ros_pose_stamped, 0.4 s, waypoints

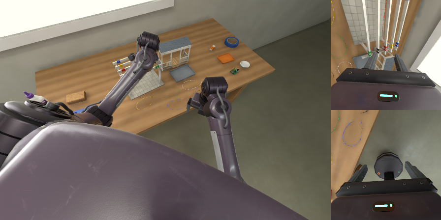R 442 10 965, 0 0 -100, 0 -100 0, 110. L 614 375 1045, 49 38 -78, 43 67 60, 50. Camera 113 31 1537, 43 21 -88, 44 -90 0
right_pose: {position: {x: 0.4421, y: 0.0099, z: 0.9653}, orientation: {x: 1.000, y: 0.000, z: -0.001, w: 0.001}}
right_gripper: {position: 0.1100}
left_pose: {position: {x: 0.6141, y: 0.3754, z: 1.0445}, orientation: {x: 0.299, y: 0.895, z: 0.276, w: 0.184}}
left_gripper: {position: 0.0505}

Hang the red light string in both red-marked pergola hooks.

right_pose: {position: {x: 0.4435, y: 0.0097, z: 0.9648}, orientation: {x: 1.000, y: 0.000, z: -0.001, w: 0.000}}
left_pose: {position: {x: 0.6108, y: 0.3733, z: 1.0502}, orientation: {x: 0.300, y: 0.890, z: 0.280, w: 0.197}}
